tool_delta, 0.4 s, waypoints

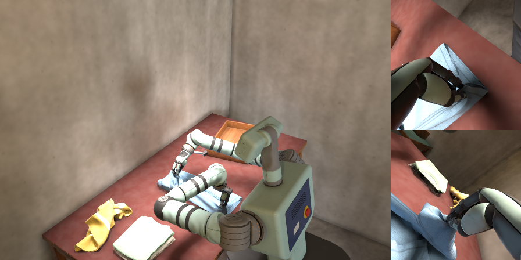R -108 1041 1388, -28 92 -28, -55 -39 -74, 0, tips 13 40 101, 18 44 104, 3 45 104. L 103 1100 1217, -19 94 -28, -54 -34 -77, 0, tips 13 -34 104, 18 -45 105, 3 -41 104. Base. Camera 1151, -1 50 87, 100 2 0

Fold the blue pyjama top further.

R499467500492498508500t503519490i498482492m501493496 L500489498492500500500t503472486i497520489m501508495 B500500500
